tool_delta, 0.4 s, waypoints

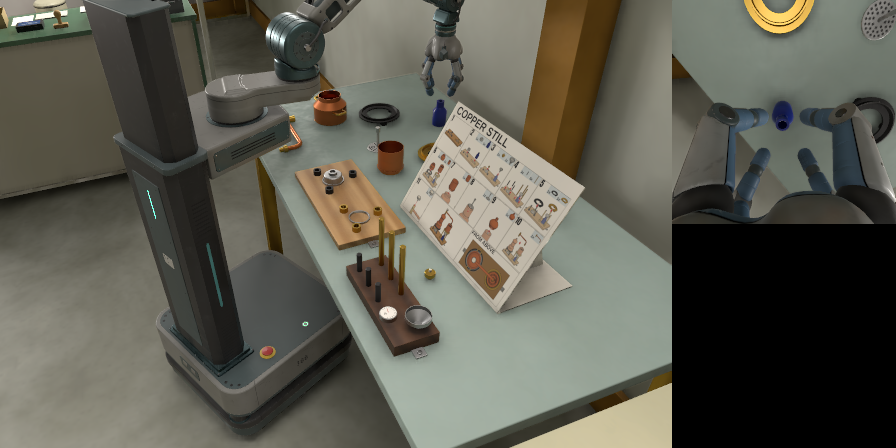R 289 687 1590, 0 100 0, -57 0 82, 63, tips 0 -41 158, 41 0 158, 0 42 157, -41 0 158. Base. Camera 1534, -3 60 80, 100 4 0

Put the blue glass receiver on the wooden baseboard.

R498500508500499500499t500501500i498500500m500498499r502500500 B500500500
